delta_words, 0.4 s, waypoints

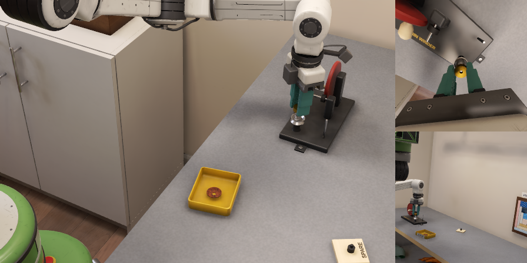R 243 830 1123, 0 100 0, 33 0 -94, 25. Base. Camera 914, 1 63 78, 100 -1 0

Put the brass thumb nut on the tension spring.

R right 0 tipaway 0 open 10 B500500500
